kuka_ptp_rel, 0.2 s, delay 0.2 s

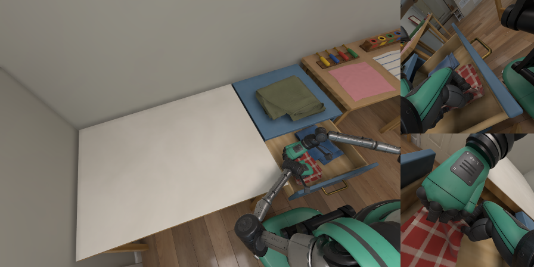R joints 46 32 -64 88 76 -57 -50, 435 -20 709, -1 -1 -100, 1 100 -1, 0, tips 17 37 124, 21 52 126, 3 49 126, -12 47 121, -27 49 110. L joints 37 34 -67 105 62 -55 -36, 339 -20 708, 0 0 -100, 2 100 0, 0, tips 16 -37 124, 21 -53 126, 3 -50 126, -13 -48 122, -28 -49 109. Torso joints 243. Base. Camera 178 484 1714, 51 -9 -86, -31 -95 -9

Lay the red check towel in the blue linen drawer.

R: PTP_REL {A1 -0.07, A2 -0.56, A3 -0.15, A4 -0.64, A5 -0.20, A6 0.25, A7 -0.13}
L: PTP_REL {A1 -0.16, A2 0.20, A3 0.02, A4 -0.28, A5 0.24, A6 0.28, A7 -0.52}
